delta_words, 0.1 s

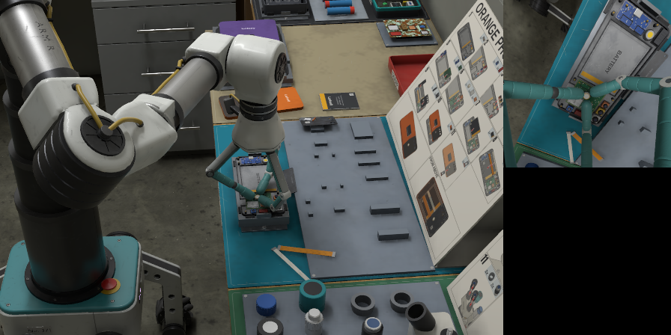R 8 956 1095, 0 100 1, 100 0 9, 11, tips 0 -12 166, 12 4 167, -11 5 167. Base. Camera 958, 0 62 78, 100 0 0

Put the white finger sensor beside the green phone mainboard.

R up 3 open 1t500500500i500500500m499500500 B500500500
